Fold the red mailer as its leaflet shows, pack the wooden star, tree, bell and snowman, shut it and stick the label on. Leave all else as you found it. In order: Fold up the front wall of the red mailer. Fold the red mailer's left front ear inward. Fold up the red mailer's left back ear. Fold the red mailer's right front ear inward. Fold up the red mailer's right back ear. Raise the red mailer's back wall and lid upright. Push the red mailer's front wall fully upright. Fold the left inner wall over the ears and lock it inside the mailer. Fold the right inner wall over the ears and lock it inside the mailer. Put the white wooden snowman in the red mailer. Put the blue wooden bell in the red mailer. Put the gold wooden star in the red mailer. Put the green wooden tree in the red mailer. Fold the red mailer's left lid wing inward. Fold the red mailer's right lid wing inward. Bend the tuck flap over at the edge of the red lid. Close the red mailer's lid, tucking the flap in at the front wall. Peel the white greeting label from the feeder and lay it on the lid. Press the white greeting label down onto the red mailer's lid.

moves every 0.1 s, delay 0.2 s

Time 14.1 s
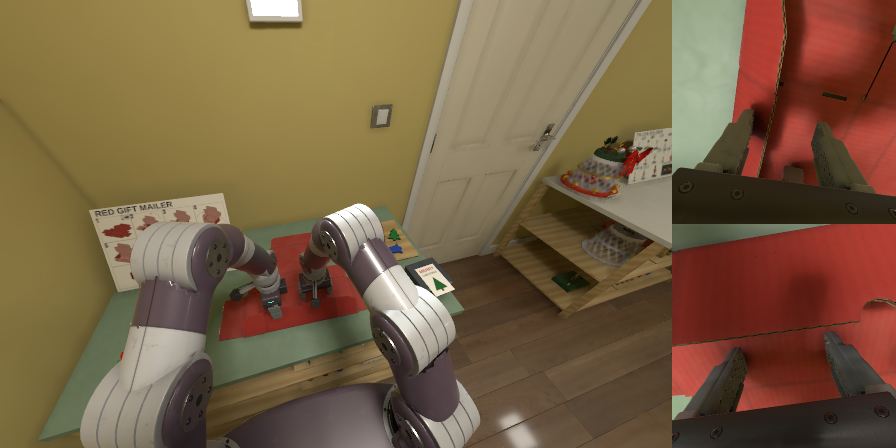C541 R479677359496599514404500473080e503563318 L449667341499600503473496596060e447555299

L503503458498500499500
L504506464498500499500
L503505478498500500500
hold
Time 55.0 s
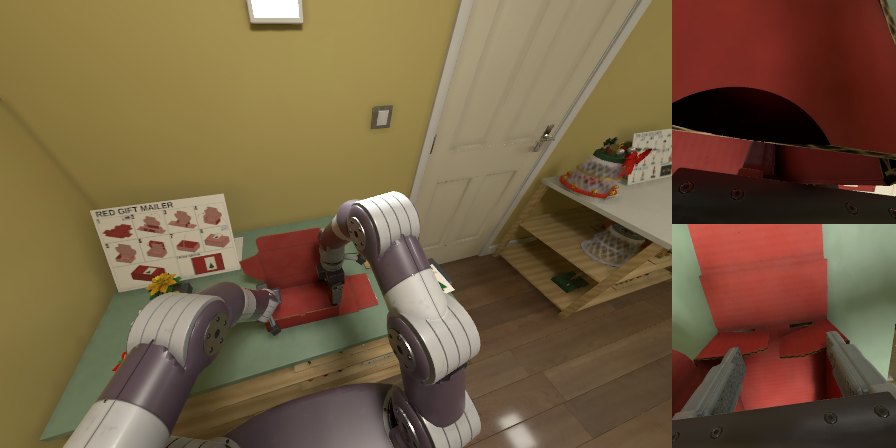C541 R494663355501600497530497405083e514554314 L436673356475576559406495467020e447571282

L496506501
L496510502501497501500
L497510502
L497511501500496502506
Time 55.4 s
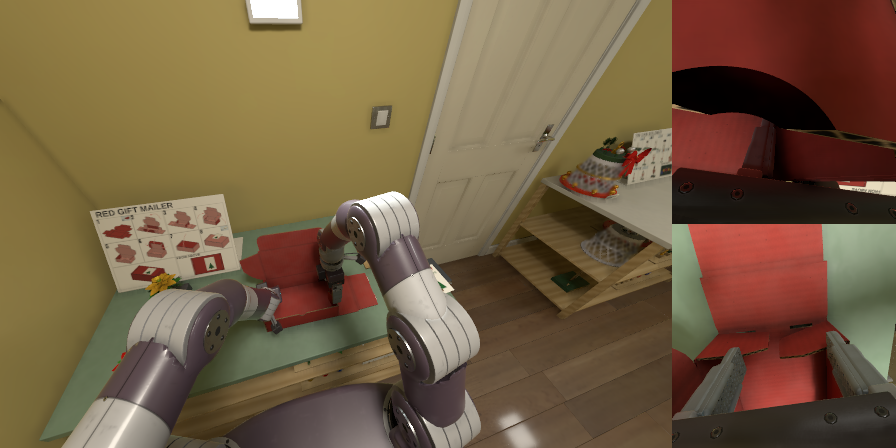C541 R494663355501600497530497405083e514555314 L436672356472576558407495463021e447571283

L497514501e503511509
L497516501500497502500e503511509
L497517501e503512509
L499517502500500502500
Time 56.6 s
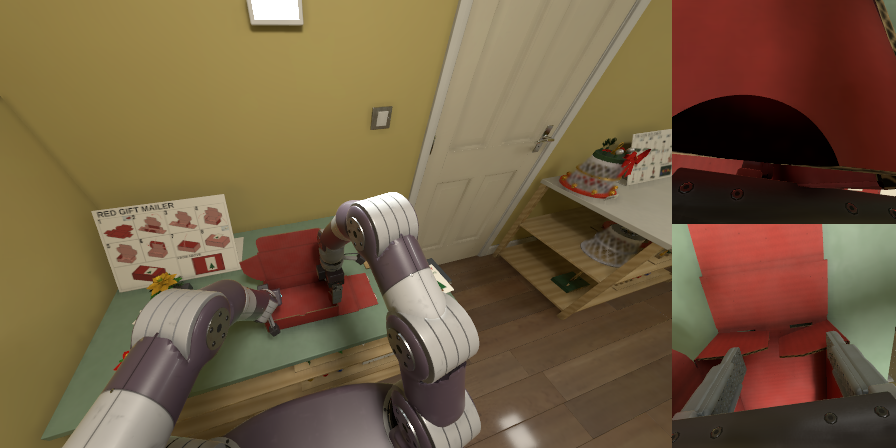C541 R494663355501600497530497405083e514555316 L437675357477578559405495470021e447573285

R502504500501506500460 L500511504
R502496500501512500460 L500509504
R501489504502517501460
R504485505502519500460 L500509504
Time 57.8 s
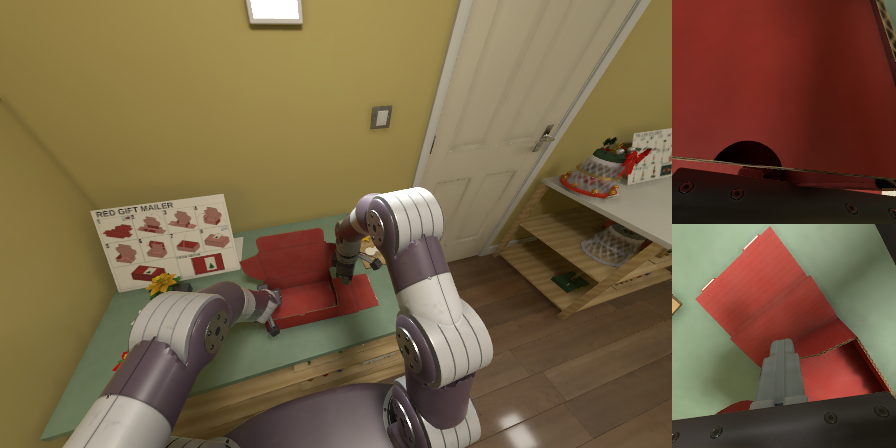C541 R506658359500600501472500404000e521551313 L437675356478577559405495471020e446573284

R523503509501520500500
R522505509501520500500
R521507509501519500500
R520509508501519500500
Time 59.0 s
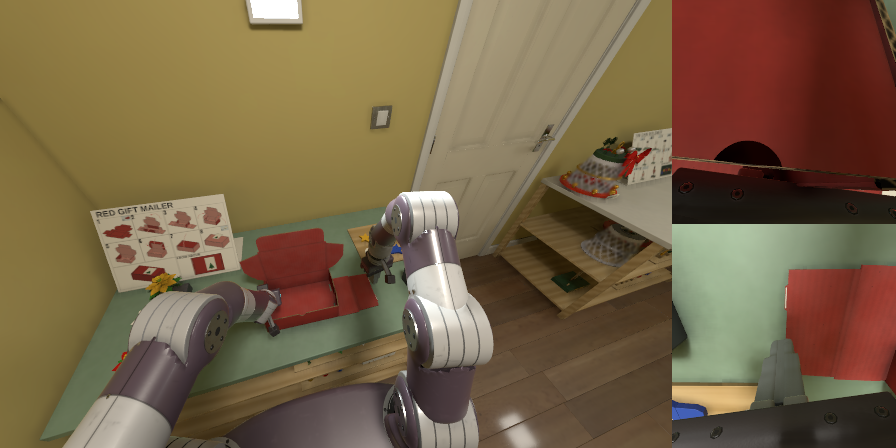C541 R530669367501600505409503459000e532558322 L437675356478577559405495471019e446573284

R502508501500503499500
hold
R500500501
L500500501500500500500
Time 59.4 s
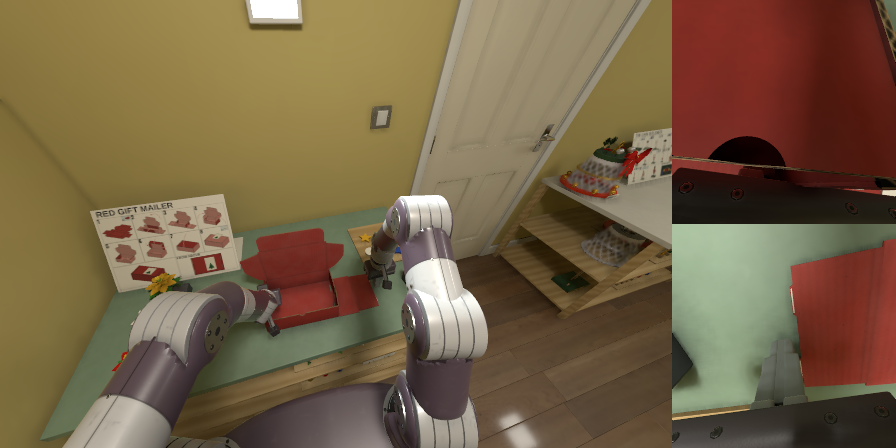C541 R533676368502600505403503474000e533562326 L437675356478577559405495471019e446573283

hold
hold
hold
hold
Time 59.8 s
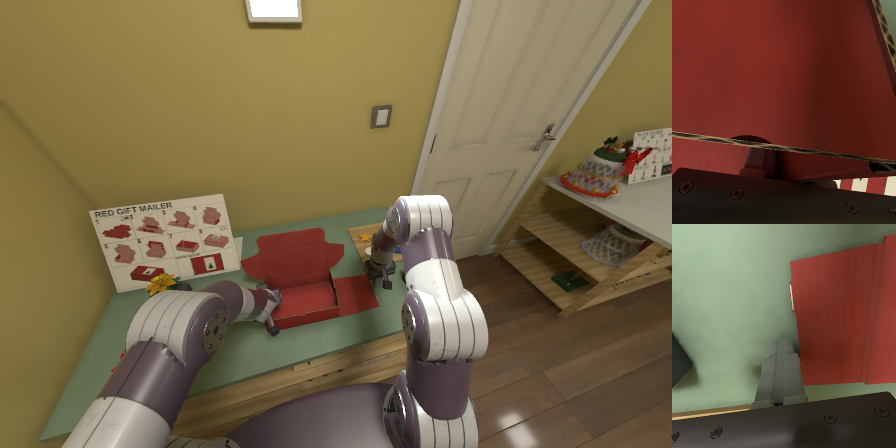C541 R533676368502600505404504474000e533562324 L437674355479578559404495471018e446572282

R501507498500502500500 L498505499503498502500
R501513498500503500500 L497509499504498503500
R501510499 L497510498504497503500
R500503500500501500500
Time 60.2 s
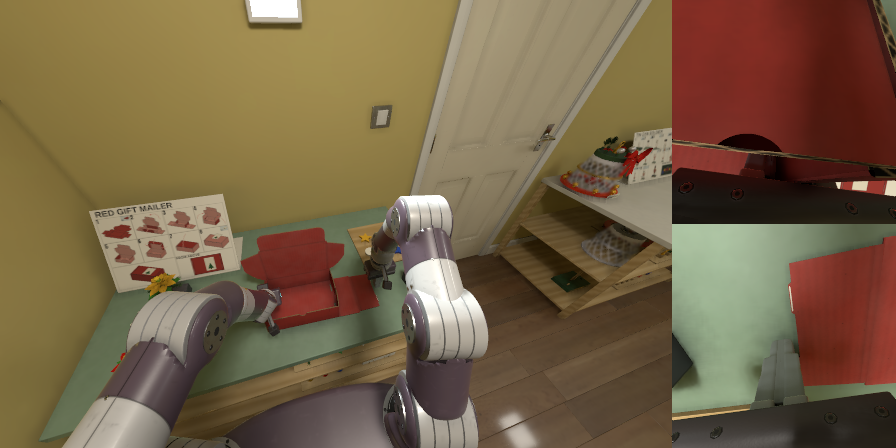C541 R534678368502600505403504475000e533564326 L437674356478577560404495471018e446573283

hold
hold
hold
R495501496500501500500 L497509499
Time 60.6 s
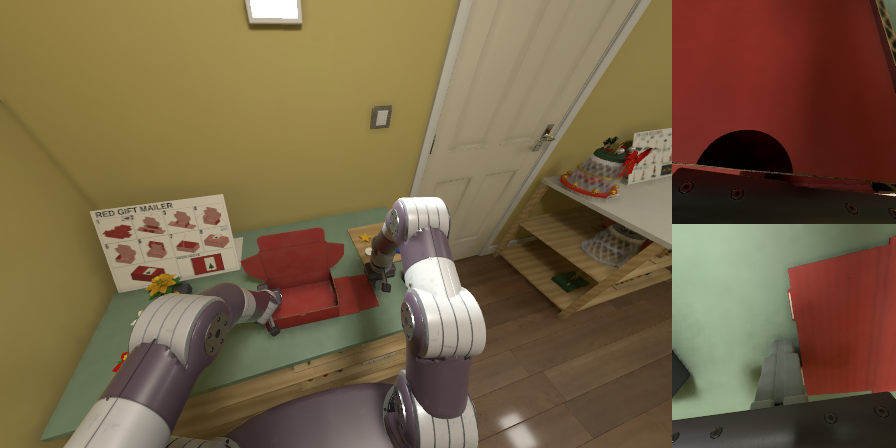C541 R534679368502600505403503477000e533564327 L437675356478577560404495471018e446573283

R491500492500502500500 L497509500
R491499493 L497509501503498503500
R495497497
R495495497
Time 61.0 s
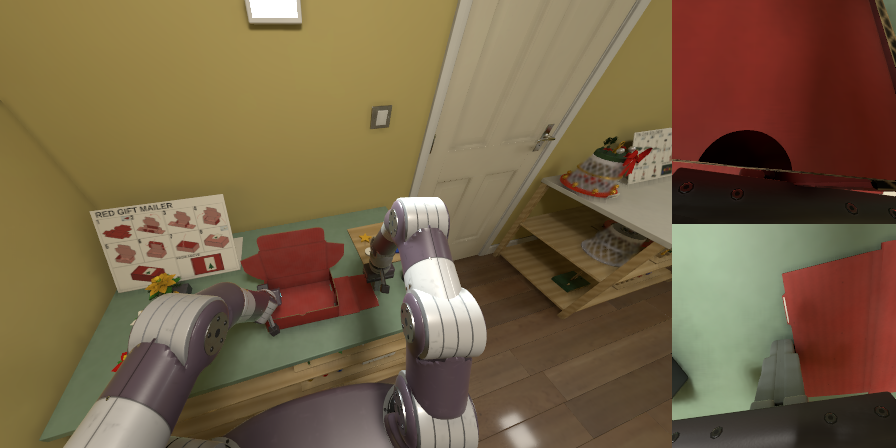C541 R532679367502600505402503478000e532563326 L437674357478577560404495471018e446573283

R495493497
R494490497499500502500
R492487497499500504500
R490485497500500506500
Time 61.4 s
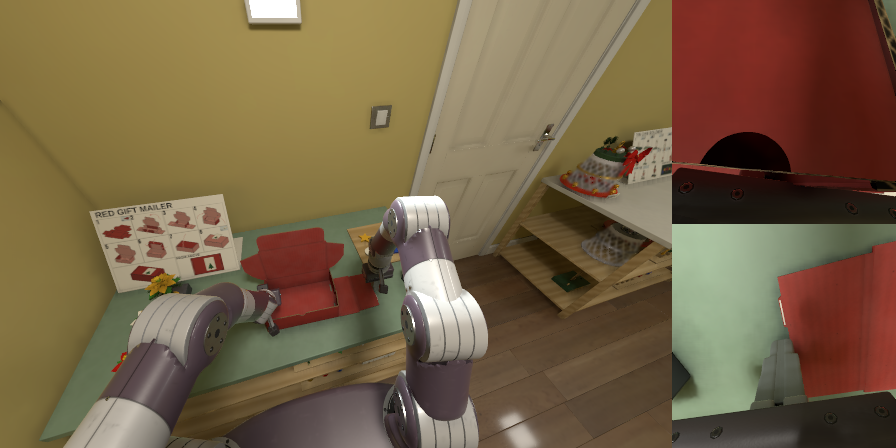C541 R531677366503600505402504479000e531561324 L436674357478577560404495471018e445573283

R489485497499500507500
R486486496499499510500
R484489495499500512500
R480493494499500516500
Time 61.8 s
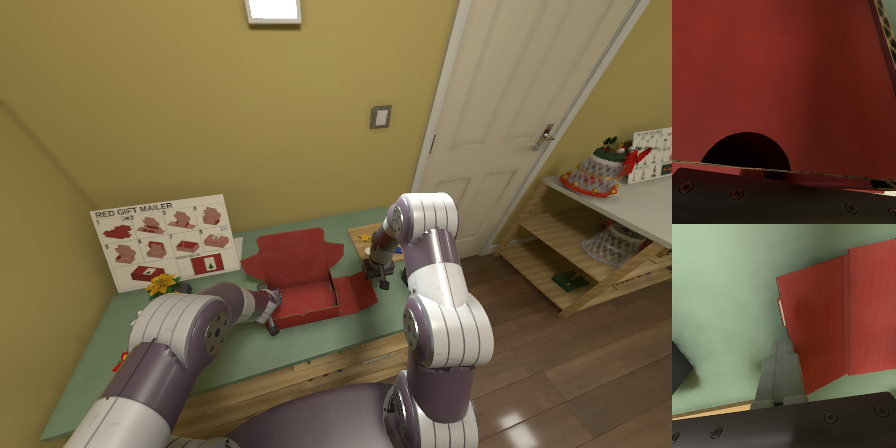C541 R529671366497600506402498479000e532558321 L436674357478577560404494471018e445573283

R477497493498500519500
R476501495499501519500
R477504496499501517500
R482512498499500511500
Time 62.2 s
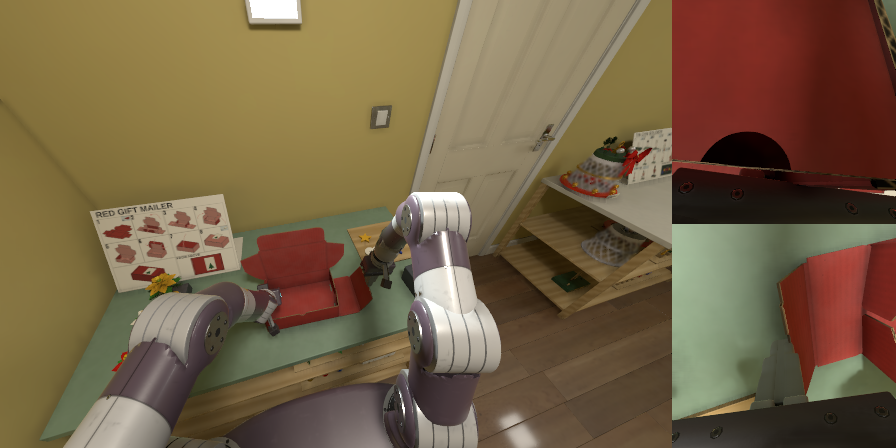C541 R523667364476597505405478479000e536556319 L437674357478577560404494471018e446573283

R488517499500500504500
R493519499500500498500
R497516499500500495500
R498510500
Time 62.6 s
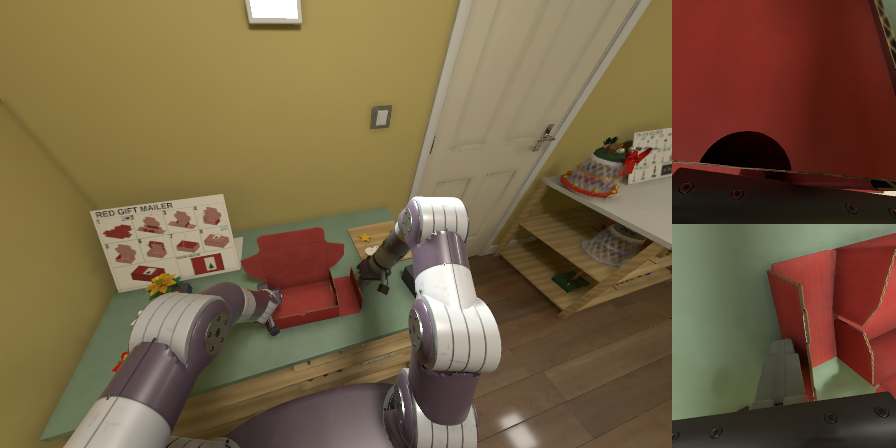C541 R516671363461592504409463480000e537561322 L437674357478577560404494471018e446573283

R498502500
R496495499500500502500 L497509501
R493488499500500505500
R491484498500501508500
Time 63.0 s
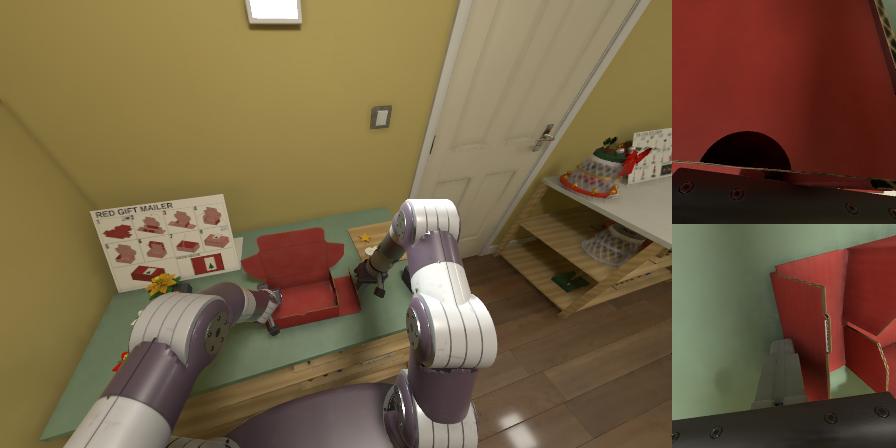C541 R515675363465594504408467480000e535562323 L437674357478577560404494471018e446573283

R488483497499501510500
R485483497499501510500
R484485497499500509500
R489490498499500506500
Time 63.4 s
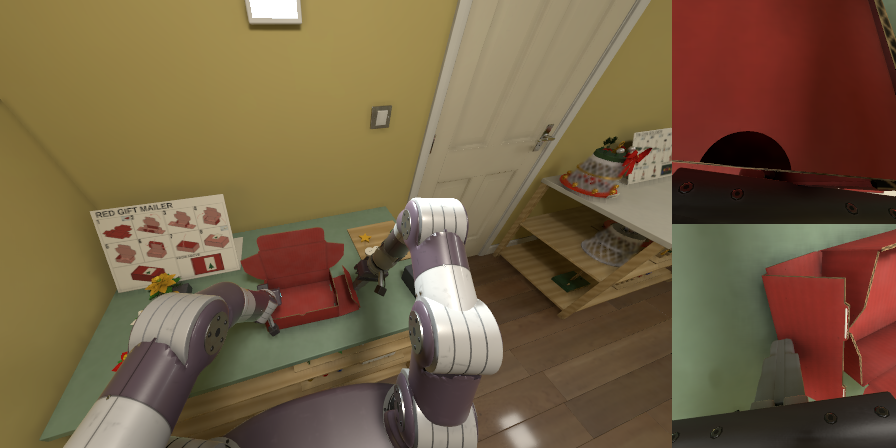C541 R512669362456590505412458481000e536560320 L436674357477577560404494471018e446573283

hold
R498500500
hold
R499500501
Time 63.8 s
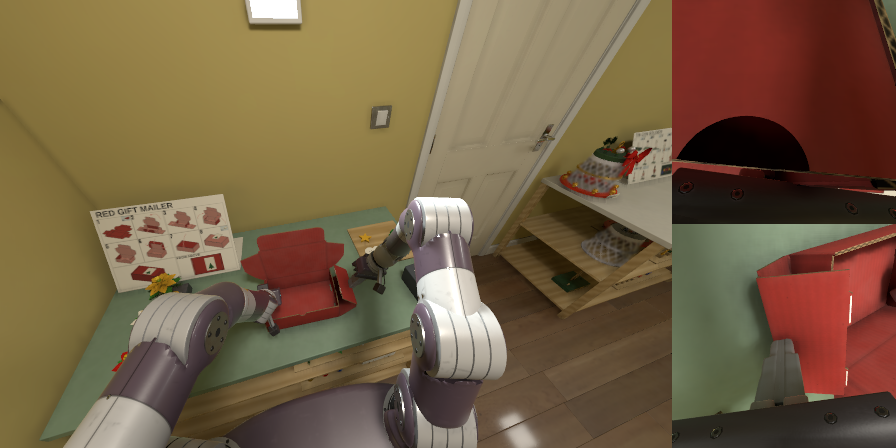C541 R508664361448585504415450482000e537559319 L437674357477577560404494471018e446573283

hold
hold
hold
R499501500500500500540
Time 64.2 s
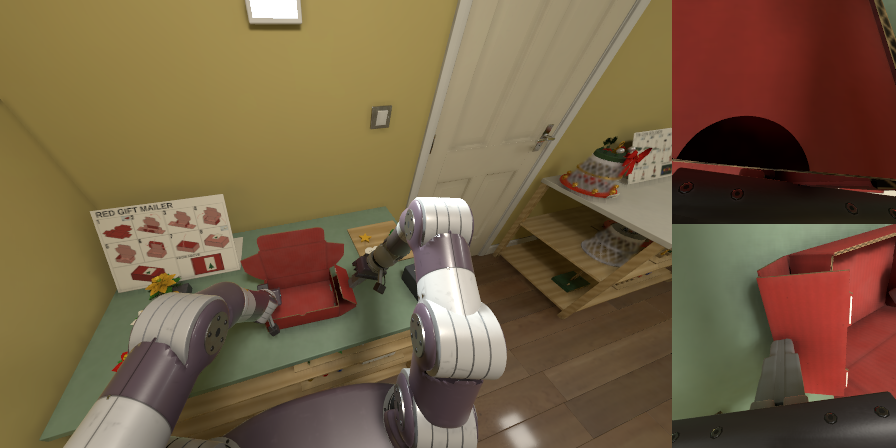C541 R509664361448585504416450482000e537559319 L437674357477577560404494471018e446573283

R499501500500500500540
R499501500500500499531
R498501500
R498501500500500500500
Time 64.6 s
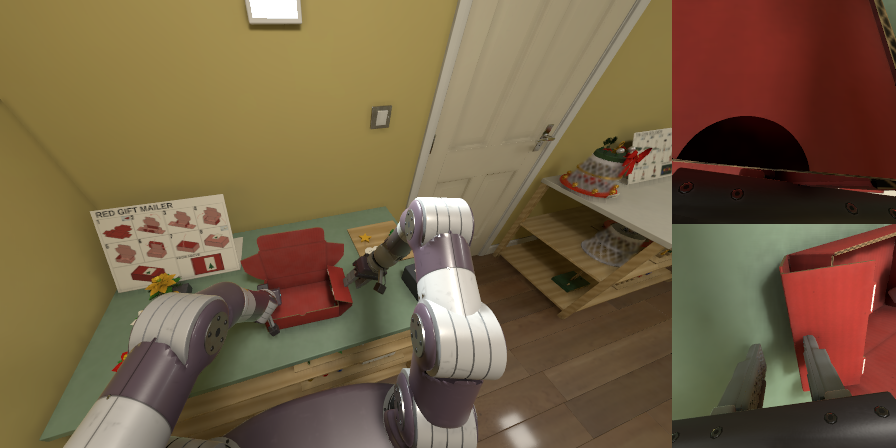C541 R509664361448585504416449482046e537559319 L437674357477577560404494471018e446573283

R496502500500500505500
R493502499499501511500
R487500497499502513500
R482497496499502513500
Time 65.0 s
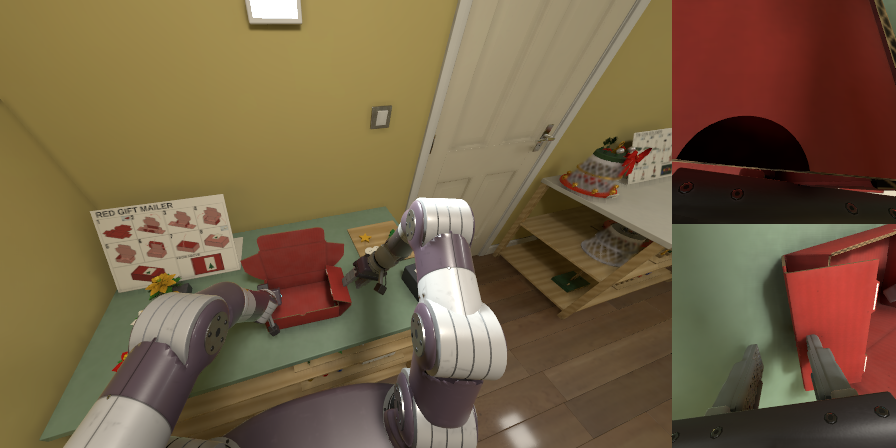C541 R508664361444582505418445482046e538559319 L437674357477577560404494471018e446573283

R476495495499501508500
R473493494
R473493494500499495500
R476495495501498488500
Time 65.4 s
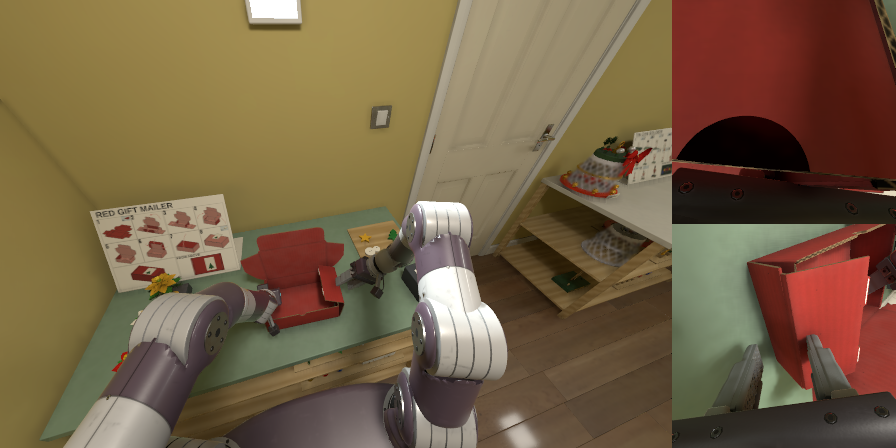C541 R500662359432573505427433485046e538562320 L436674357477577560404494471018e446573283

R483499497501498484500
R490503499500498482500
R495507500500498480500
R496510500501498480500
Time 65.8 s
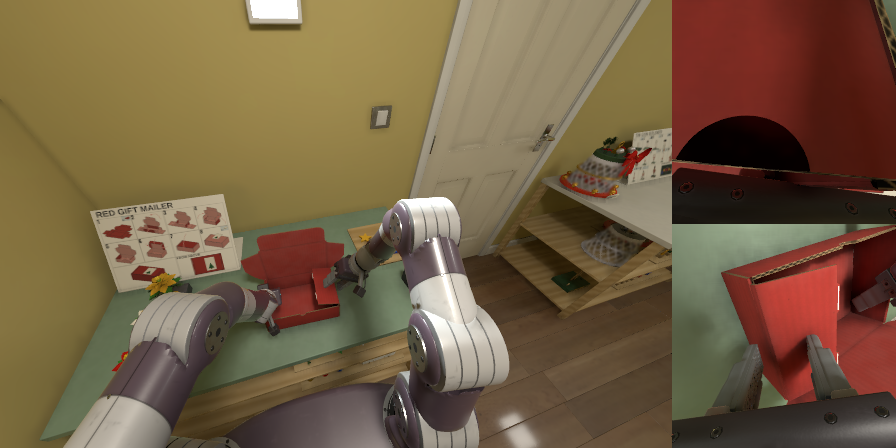C541 R492661357445584505417447482046e530557316 L437674357477577560404494471018e446573283

R497512501501499480500
R497514501501499480500
R498517501501499480500
R500520501501500481500
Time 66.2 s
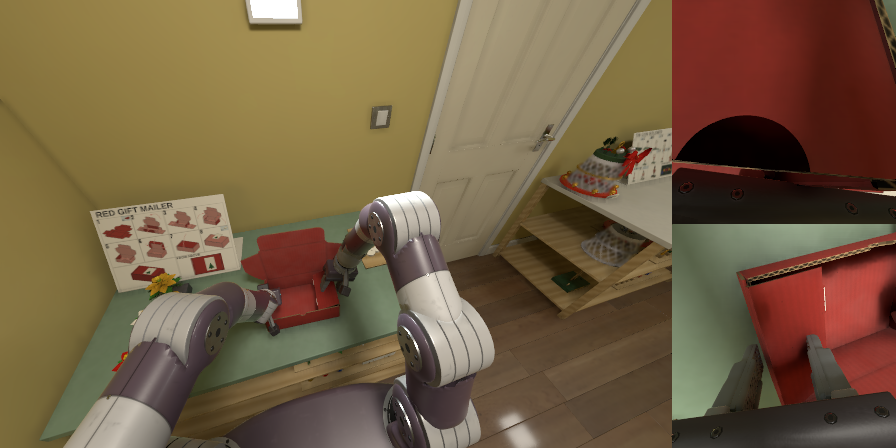C541 R491665357472596504406473480046e521554315 L437674357477577560404494471018e446573283

R504517505505503484500
R506510510512505489500
R506504513517505493500
R505501513519504497500
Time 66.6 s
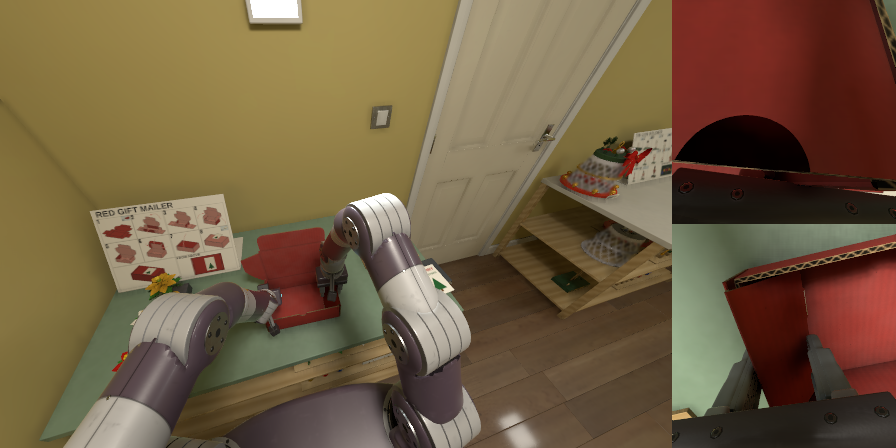C541 R492672358497599510402499481046e512557317 L437674357477577560404494471018e446573283

R503499512519503500500
R502499511519503501500
R502498511520503501500 L497508500
R502497511520502502500
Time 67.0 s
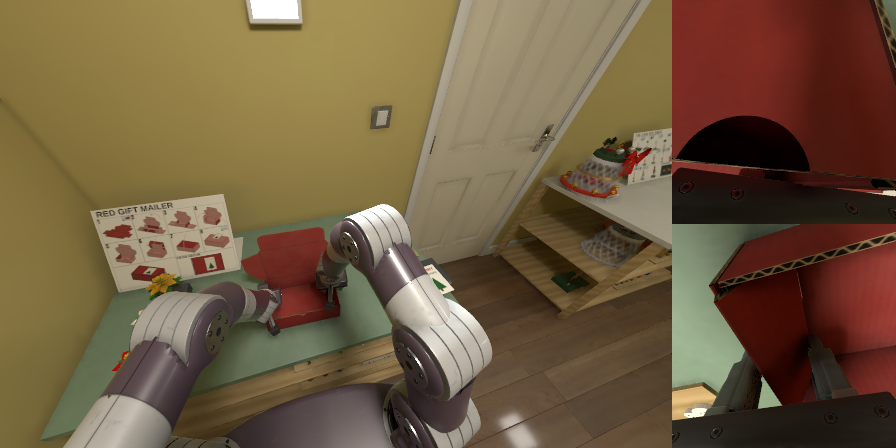C541 R493672363501593536401506486047e511559312 L437674357477577560405494471018e446573284

R503497511519501502500
R503497510518501502500e513524475
R503498508512501501500 Le502508502
hold
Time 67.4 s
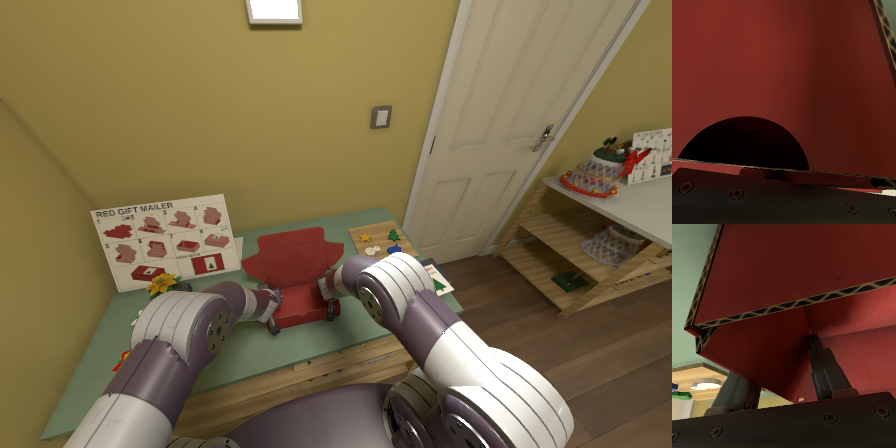C541 R493671366498580559401505490047e517570297 L437674357477577560405494470018e446573284

hold
hold
R504499503501502499471
R505498504501503499500
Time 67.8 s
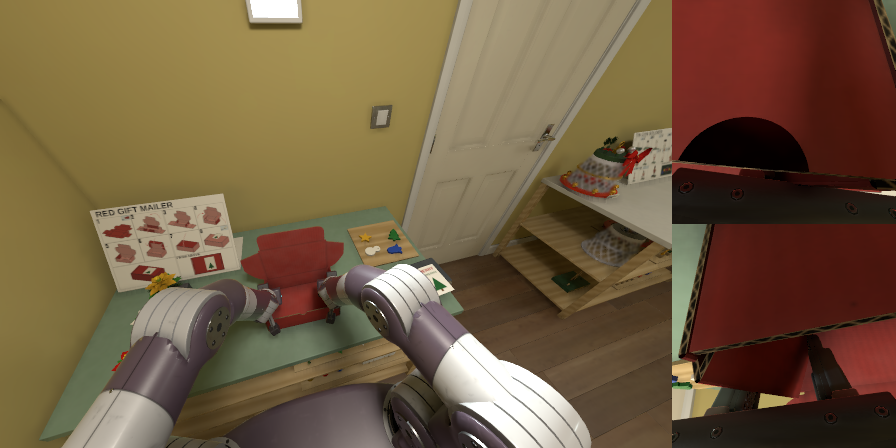C541 R493670367497576565401505490047e519573293 L437674357477577560405494470018e446572284

L496509500
R504500503501503498500
R504504503
R503508503501503498495e495504506
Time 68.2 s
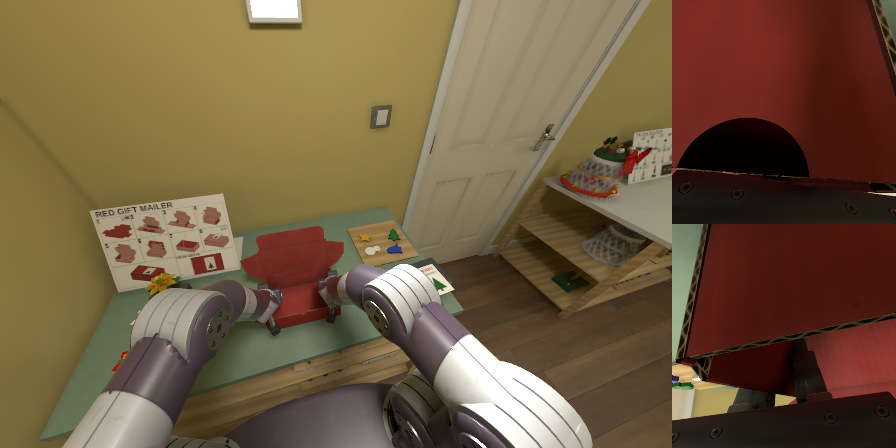C541 R494670367497576565401504491022e519573293 L437674357477576560405494471018e446572284

R503510503e494505508
R503514502e493507509
R503518502e493509509
R503519501
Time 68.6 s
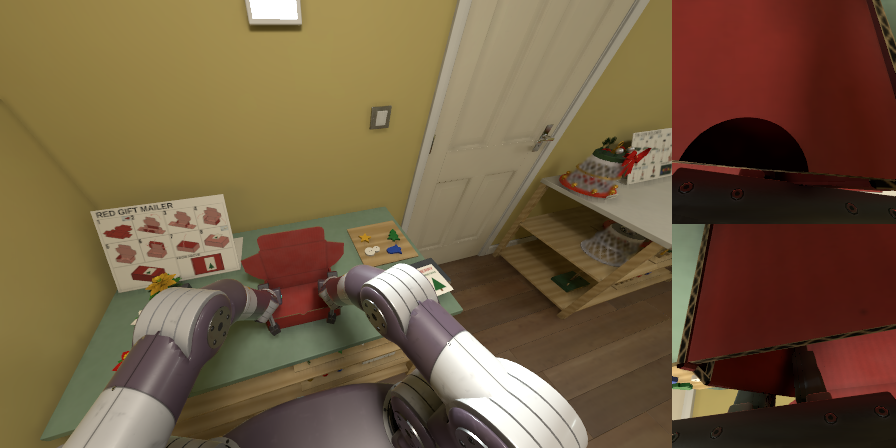C541 R493671368497575566401504490021e518574294 L437674357477577560405494470018e446572285

R503518501
R502517501
R500517502502501498500e495512505
R498516502502498498500e497512503
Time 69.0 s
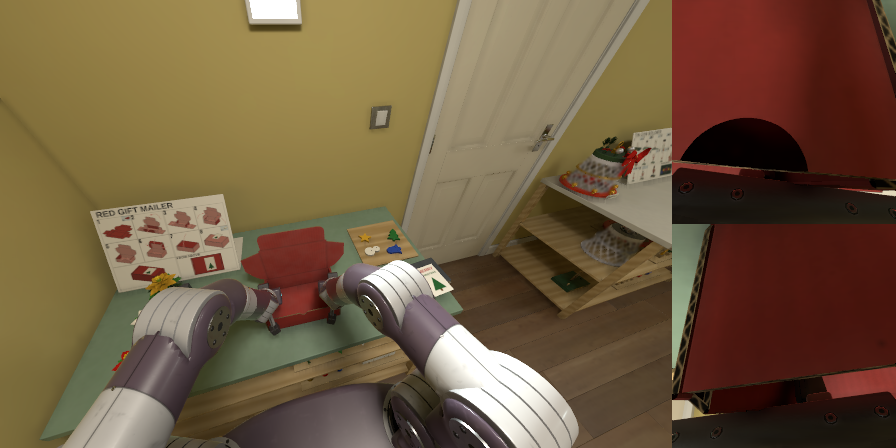C541 R494673368497577564401504491021e517574296 L437674357477577560405494470018e446572286

R497516502503496499500e499514501
R496515502504495499500
hold
hold
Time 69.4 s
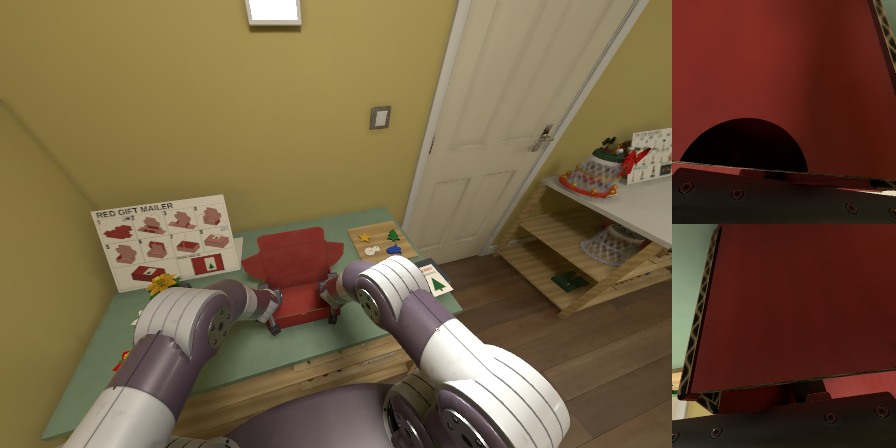C541 R493674368495578563401504486021e517573298 L436675358477577560405494470018e446573286

hold
R500507503504502499500
R501501503504503499500
R502496503504504499500
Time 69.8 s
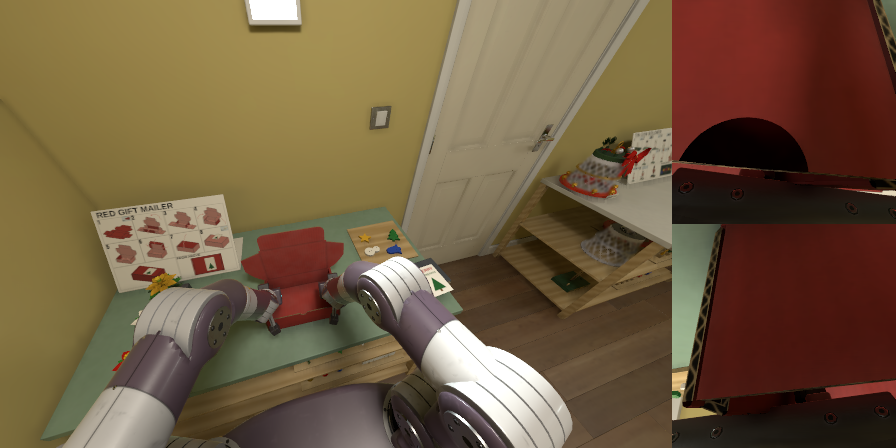C541 R493675368493578562401504484020e517574298 L436674357477577560405494470018e446573286

R503491503504505498500
R503489502504506499500
R504490502503508499500
R504497503502507499500
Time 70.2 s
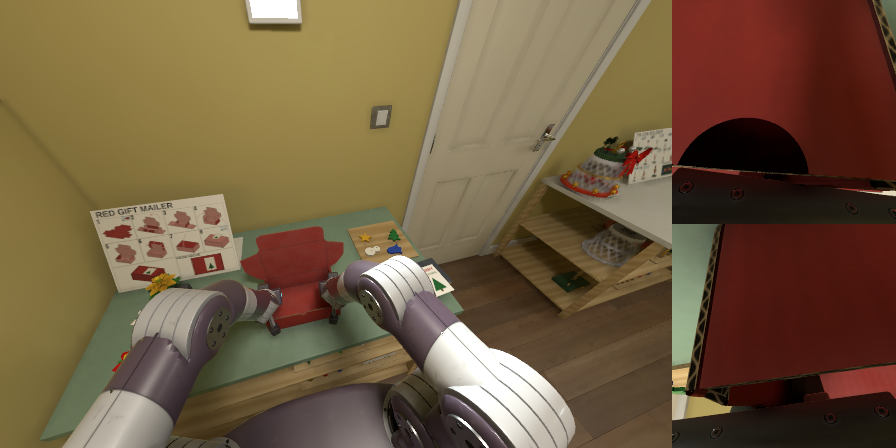C541 R494672367496577564401505487019e518572296 L437674357477577560405494471019e446572284

R504505504 L496509500502497503490
R504510504
R504510503
R503509502
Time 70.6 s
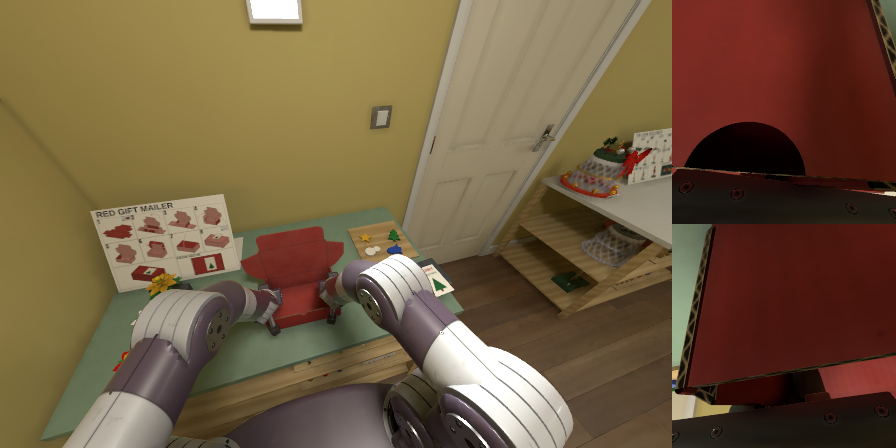C541 R494673367498577564401504491020e517572296 L437674357478577560404495471017e446573284

R504513502
R504515502
R503516502
R502516502502501498500
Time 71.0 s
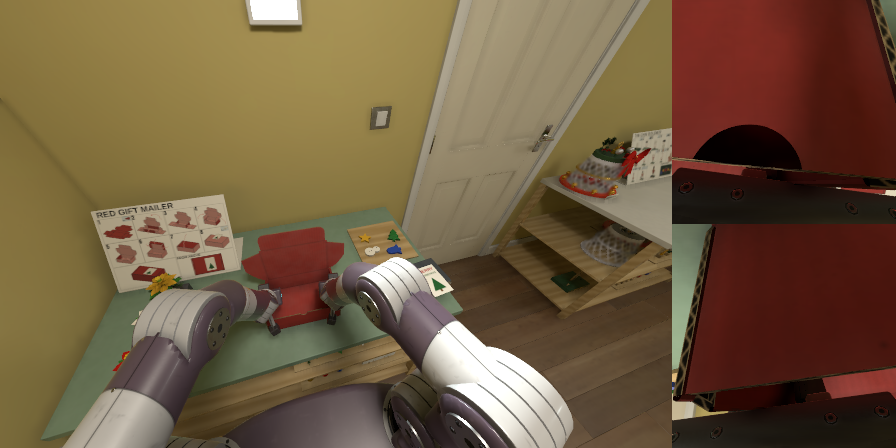C541 R494674368497576565400504491021e517573297 L437675358478577560404495471016e446573285

R500515502502498498500
R498515502502495498500
R497513502503495498500
R497513503504496499508
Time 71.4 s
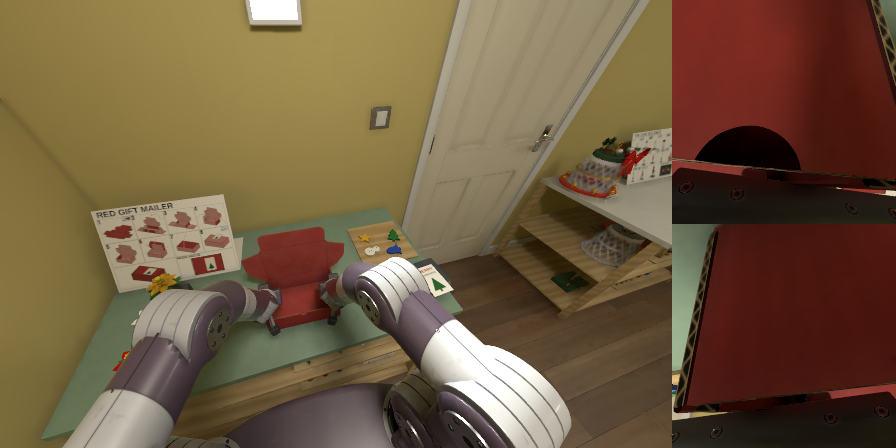C541 R494675368496577563401504489020e517574298 L437675358478577560404495472016e446573285

hold
R499512503
hold
hold
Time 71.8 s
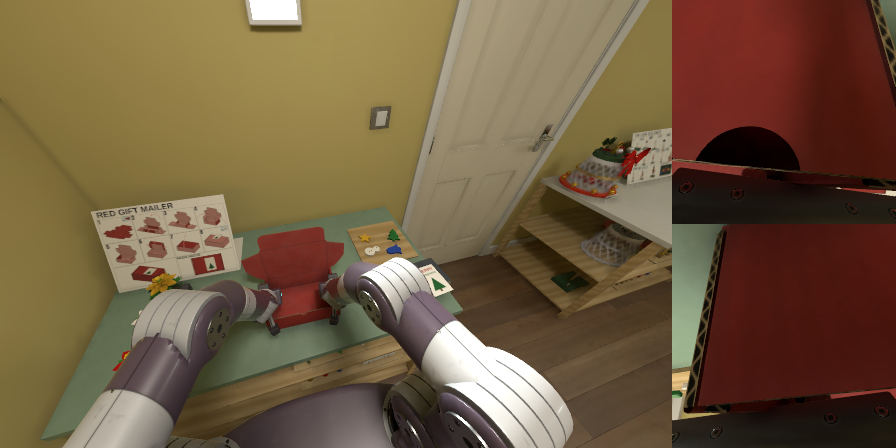C541 R493675368494578563401505484020e517574298 L437675358478577560404495472016e446573285

hold
R500498503504501500516 L496496499503495503520
R501485503503503499500 L498484497501494502500
R501475501498503498500 L499475498496494501500
R501473497491502497500 L502476495489496499500
R502478495486501497500 L502481494486497497500
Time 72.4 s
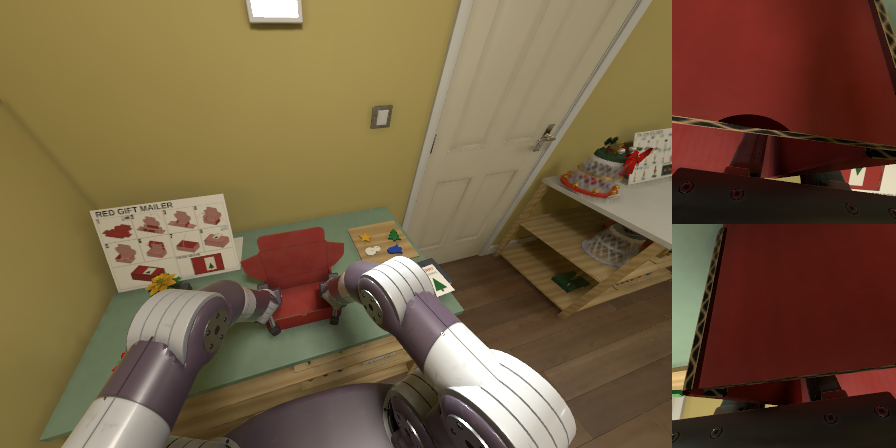C541 R494673367495578563401506486036e518571296 L437672355476577560405495469036e447570282

R501483495485501497500 L502485494485498497500
R502485495485501496500 L501486494485498497500
R504485495485501496500 L499486493485499496500
R508486497485501497500 L497487491485500495500
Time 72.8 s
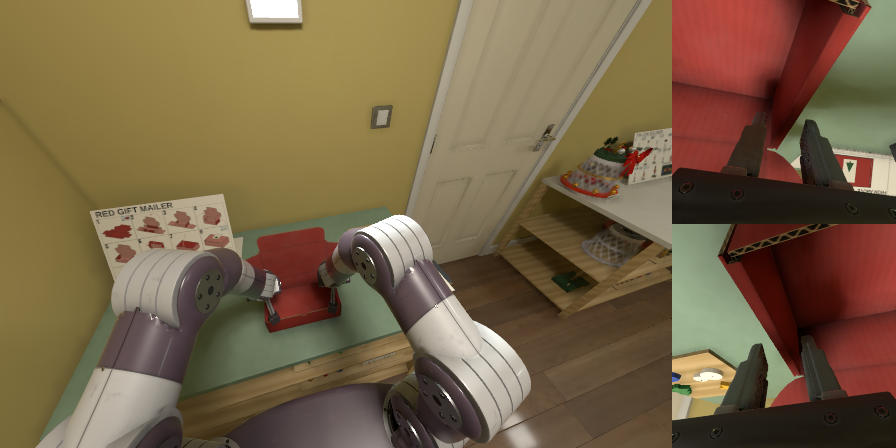C541 R494662364500589546401507486036e513552305 L438663353477588541406492466036e448553291

R521489504488498499500 L488486484486501493500
R536492512492495500500 L478485478489503491500
R546495519496494501500 L468485475492504490500
R549497523499494501500 L462487475495505491500
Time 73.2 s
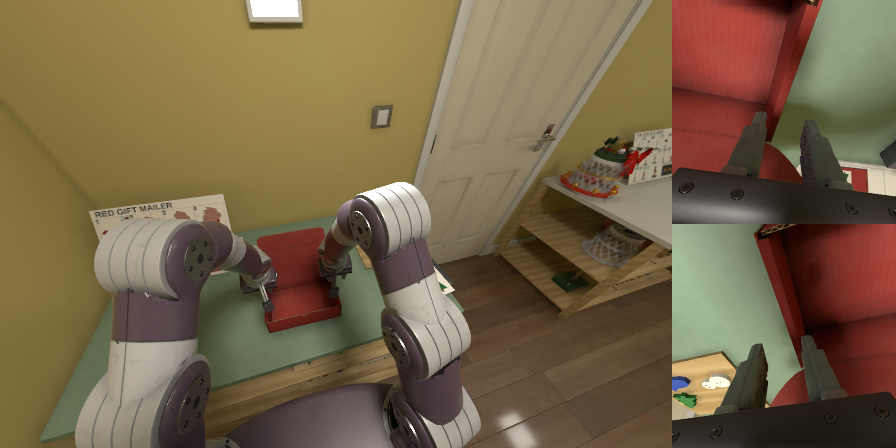C541 R499658364503596529402508485036e516547308 L436658349483595525406492468036e445548291

R549498527501494502500 L463490476496505492500
R547499530501493502500 L469491480497504493500
R542502536501493502500 L482494488
R535506542501493501500
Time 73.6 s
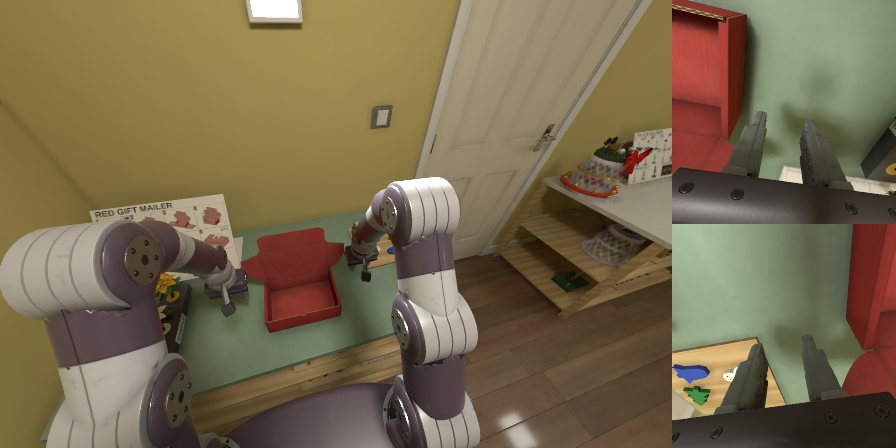C541 R518656374498597526403504475036e527548314 L422652340497598517403502475036e434543284

R526509548501493501500 L499500499
R518510550501494502500
R512509546502495502500
R509507538502495501500
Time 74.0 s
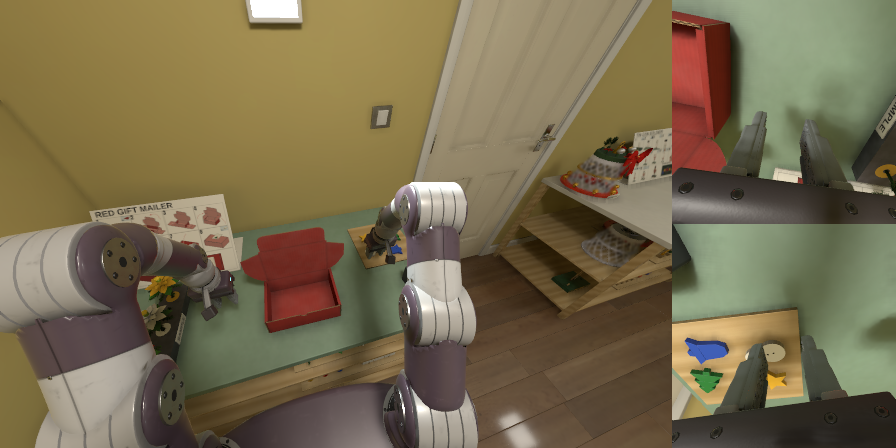C541 R532658391492596526406501465036e536556325 L417651337501599516403505477036e431543283

R505504521
R502501507
hold
hold
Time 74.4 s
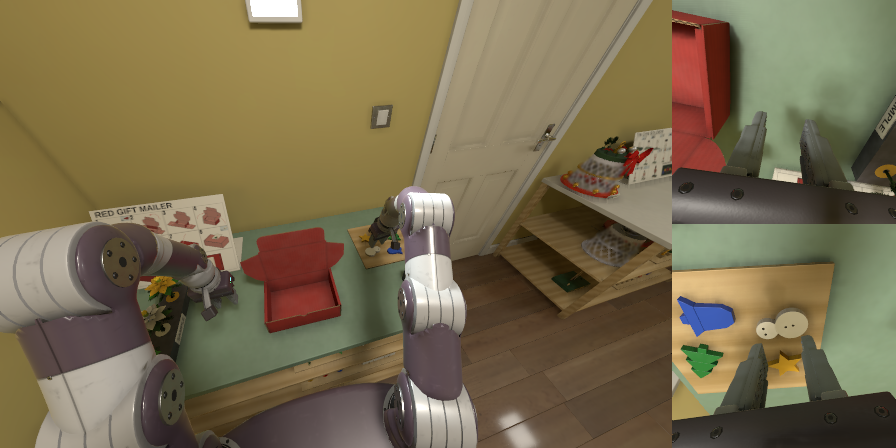C541 R536662406488596526409499459036e540567334 L417651336501599516403505476036e431543282

hold
hold
L500499498
L500499497
hold
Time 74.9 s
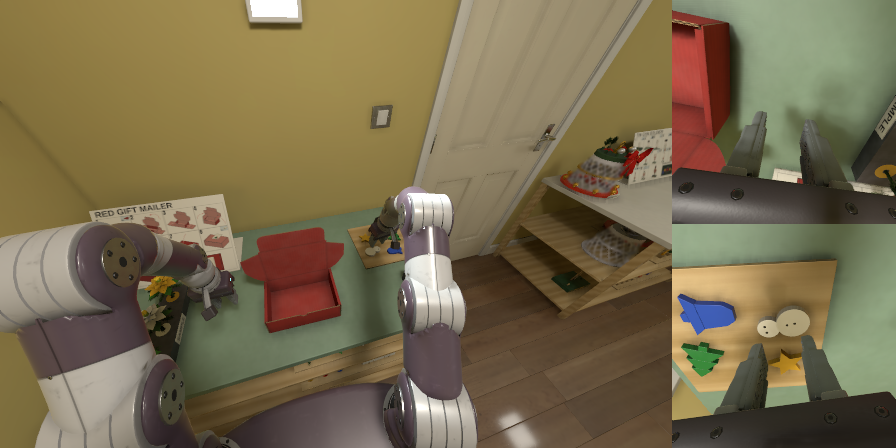C541 R536662407488596526409500459036e540567334 L417651337501599516403505476036e431543282

hold
R500500499500500500540
R499507501500500500540
R499515503500500500531
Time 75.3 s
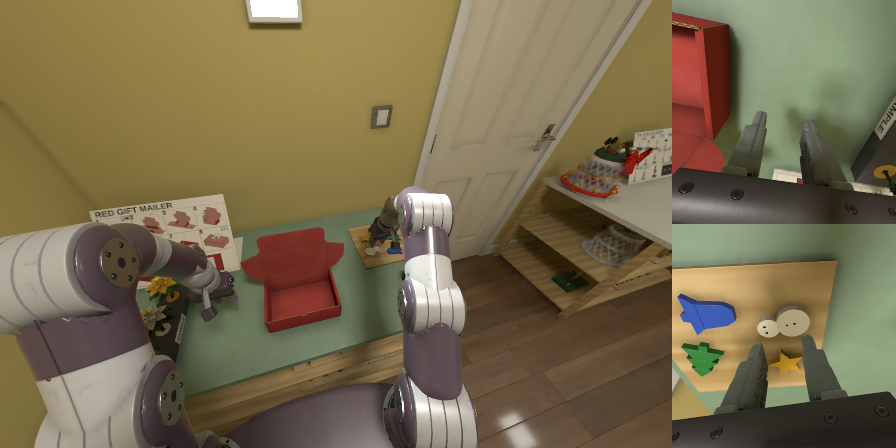C541 R536662407488596526409500459036e540567334 L417651336501599516403505476036e431543282

R498521504
R498521505
R498519503
R499515501
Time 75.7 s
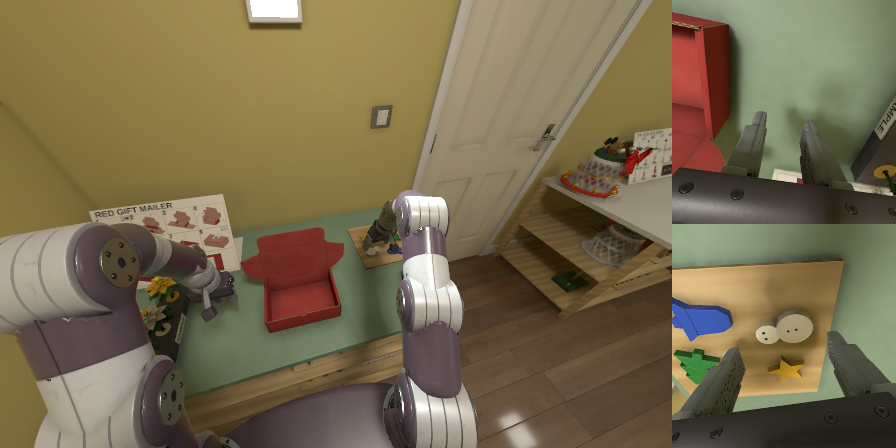C541 R536667408488596526409500459085e539571337 L417651336501599516403505476036e431543282

R499511499
R499509499
R500505500501500500500
hold
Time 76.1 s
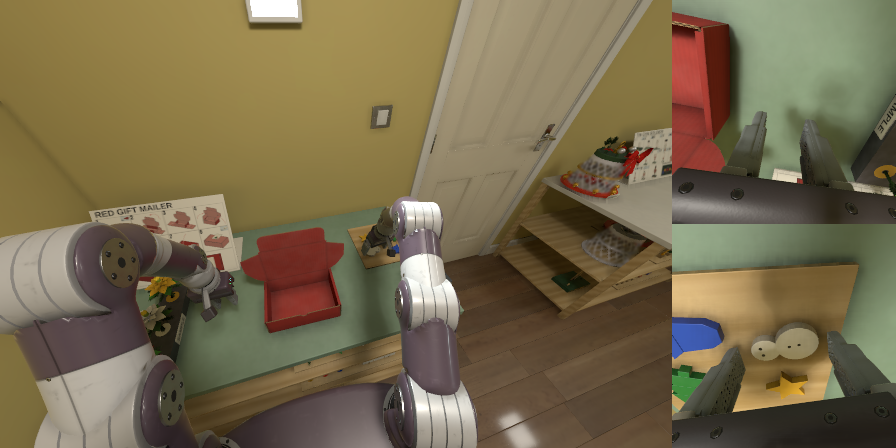C541 R536675409488596526409500459085e539576339 L417651336501599516403505476036e431543282

hold
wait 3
R500498498
hold
hold
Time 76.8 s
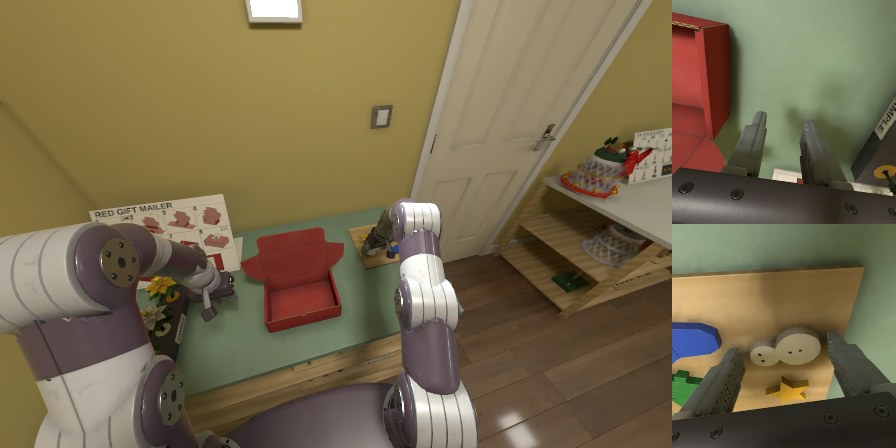C541 R536676409488596527409500459085e539577340 L417651336501599516403505476036e431543282

hold
R500499499500500500469
hold
hold
hold
